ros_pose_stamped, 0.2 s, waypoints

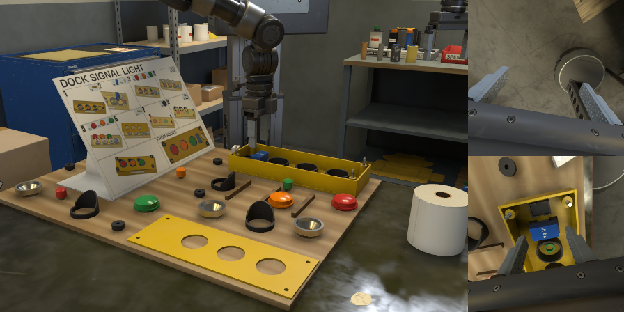R 394 -110 91, 1 0 -100, -75 66 0, 59. L 322 463 283, 0 0 -100, 0 -100 0, 110. Base. Camera 1487 -401 458, -92 19 -34, 20 98 0
right_pose: {position: {x: 0.3942, y: -0.1101, z: 0.0907}, orientation: {x: -0.411, y: 0.911, z: 0.000, w: 0.003}}
right_gripper: {position: 0.0588}
left_pose: {position: {x: 0.3217, y: 0.4628, z: 0.2834}, orientation: {x: 1.000, y: 0.000, z: -0.001, w: 0.001}}
left_gripper: {position: 0.1100}
base: {forward: 0.0000, left: 0.0000, turn_left: 0.000}

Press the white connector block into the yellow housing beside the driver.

right_pose: {position: {x: 0.3499, y: -0.1274, z: 0.1036}, orientation: {x: -0.462, y: 0.887, z: 0.000, w: 0.003}}
right_gripper: {position: 0.0519}
left_pose: {position: {x: 0.3214, y: 0.4626, z: 0.2836}, orientation: {x: 1.000, y: 0.000, z: 0.000, w: 0.000}}
base: {forward: -0.0001, left: 0.0000, turn_left: 0.000}
